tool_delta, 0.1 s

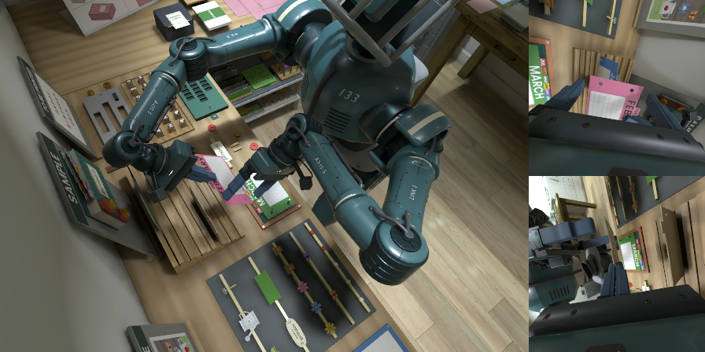R -67 704 385, 77 63 8, -57 74 -36, 0. L 16 715 353, -56 74 -37, -62 -67 -40, 110. Base. Camera 936, 8 87 49, 100 -9 0

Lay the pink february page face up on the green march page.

R500500500500500500499 L500500503 B500500500
